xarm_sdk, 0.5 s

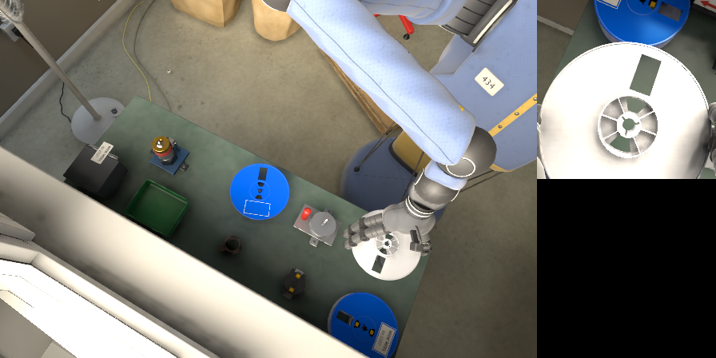R 616 46 909, 23 16 -96, 61 -80 1, 152, tips 0 -98 173, 15 98 174, -15 100 173. Base. Camera 958 -81 1742, -28 -24 -93, -72 70 4
arm.set_servo_cartesian([615.9, 45.5, 908.6, 179.2, -15.9, 37.5])
arm.set_gripper_position(850)
arm.move_thumb(0.0, -98.4, 172.5)
arm.move_index(15.2, 97.8, 173.8)
arm.move_middle(-15.2, 100.2, 172.7)
base.move(0.0, 0.0, 0.0)

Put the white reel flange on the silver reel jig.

arm.set_servo_cartesian([634.4, -11.6, 907.8, 178.7, -15.5, 2.0])
arm.move_thumb(0.0, -86.1, 177.9)
arm.move_index(15.2, 88.2, 177.9)
arm.move_middle(-15.2, 87.9, 178.3)
base.move(0.0, 0.1, 0.0)
